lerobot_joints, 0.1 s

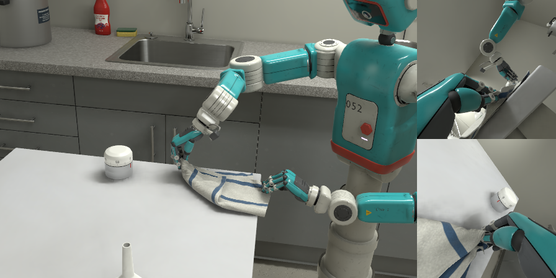R joints 83 33 -82 73 -135 74 -97, 488 -160 949, 8 11 -99, 82 -57 0, 0, tips 10 27 83, 13 36 83, 1 33 84, -8 28 80, -18 30 72. L joints 32 37 -59 95 33 22 10, 376 -4 939, 56 -72 -41, -25 32 -91, 0, tips 13 -27 83, 16 -34 83, 3 -27 83, -8 -29 81, -18 -30 72. Torso joints 381. Camera 996 592 1452, -55 -71 -43, -80 60 4
{"right_j1.pos": 82.6, "right_j2.pos": 32.8, "right_j3.pos": -82.1, "right_j4.pos": 73.3, "right_j5.pos": -135.3, "right_j6.pos": 73.6, "right_j7.pos": -96.7, "right_grip.pos": 0, "right_thumb_x.pos": 9.7, "right_thumb_y.pos": 26.8, "right_thumb_z.pos": 83.1, "right_index_x.pos": 12.7, "right_index_y.pos": 35.7, "right_index_z.pos": 83.4, "right_middle_x.pos": 1.0, "right_middle_y.pos": 33.3, "right_middle_z.pos": 84.3, "right_ring_x.pos": -8.2, "right_ring_y.pos": 28.4, "right_ring_z.pos": 80.3, "right_little_x.pos": -17.6, "right_little_y.pos": 30.3, "right_little_z.pos": 72.2, "left_j1.pos": 32.0, "left_j2.pos": 36.7, "left_j3.pos": -59.1, "left_j4.pos": 94.8, "left_j5.pos": 32.8, "left_j6.pos": 22.3, "left_j7.pos": 10.3, "left_grip.pos": 0, "left_thumb_x.pos": 12.8, "left_thumb_y.pos": -27.5, "left_thumb_z.pos": 83.1, "left_index_x.pos": 16.4, "left_index_y.pos": -34.0, "left_index_z.pos": 83.2, "left_middle_x.pos": 3.4, "left_middle_y.pos": -27.3, "left_middle_z.pos": 82.6, "left_ring_x.pos": -7.8, "left_ring_y.pos": -28.7, "left_ring_z.pos": 80.6, "left_little_x.pos": -17.6, "left_little_y.pos": -29.9, "left_little_z.pos": 72.4, "t1.pos": 380.6}

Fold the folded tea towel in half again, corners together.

{"right_j1.pos": 82.7, "right_j2.pos": 33.1, "right_j3.pos": -82.1, "right_j4.pos": 74.0, "right_j5.pos": -135.2, "right_j6.pos": 74.0, "right_j7.pos": -96.5, "right_grip.pos": 0, "right_thumb_x.pos": 12.1, "right_thumb_y.pos": 48.4, "right_thumb_z.pos": 74.8, "right_index_x.pos": 12.8, "right_index_y.pos": 24.6, "right_index_z.pos": 79.0, "right_middle_x.pos": 2.8, "right_middle_y.pos": 27.0, "right_middle_z.pos": 81.0, "right_ring_x.pos": -8.1, "right_ring_y.pos": 28.6, "right_ring_z.pos": 80.4, "right_little_x.pos": -18.0, "right_little_y.pos": 31.1, "right_little_z.pos": 72.1, "left_j1.pos": 32.9, "left_j2.pos": 37.7, "left_j3.pos": -57.5, "left_j4.pos": 98.0, "left_j5.pos": 34.3, "left_j6.pos": 16.4, "left_j7.pos": 10.5, "left_grip.pos": 0, "left_thumb_x.pos": 12.1, "left_thumb_y.pos": -45.5, "left_thumb_z.pos": 75.6, "left_index_x.pos": 13.0, "left_index_y.pos": -23.0, "left_index_z.pos": 78.2, "left_middle_x.pos": 3.3, "left_middle_y.pos": -23.9, "left_middle_z.pos": 80.5, "left_ring_x.pos": -7.8, "left_ring_y.pos": -29.1, "left_ring_z.pos": 80.6, "left_little_x.pos": -17.6, "left_little_y.pos": -30.6, "left_little_z.pos": 72.4, "t1.pos": 380.6}
